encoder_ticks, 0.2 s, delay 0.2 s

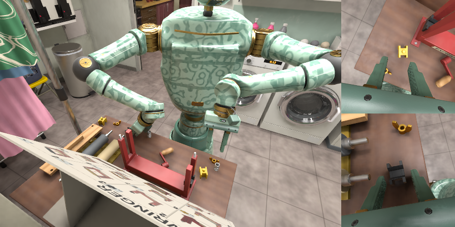R joints 90 41 -122 122 115 -122 56, 306 -301 22, -17 -58 -80, -96 28 0, 46. L joints 104 26 -108 119 89 -85 -62, 453 55 135, 38 -9 -92, -12 -99 5, 38. Torso joints 337. Base. Camera 868 -63 619, -77 -8 -64, -11 99 1
3072,2518,656,3437,3359,655,2684,46,3234,2338,824,3400,3064,1085,1341,38,337,0,0,2048

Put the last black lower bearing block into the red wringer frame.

3073,2517,655,3437,3361,655,2685,6,3235,2336,822,3398,3068,1084,1340,38,337,0,0,2048
